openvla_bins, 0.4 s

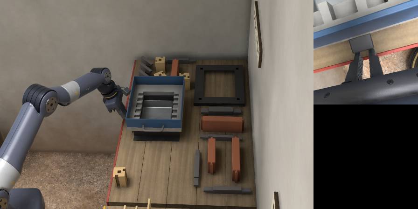R -138 41 2026, 38 68 63, -10 70 -71, 15. Base. Camera 1465, -8 -71 -69

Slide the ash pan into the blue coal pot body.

133 128 127 128 128 128 34 128 128 128
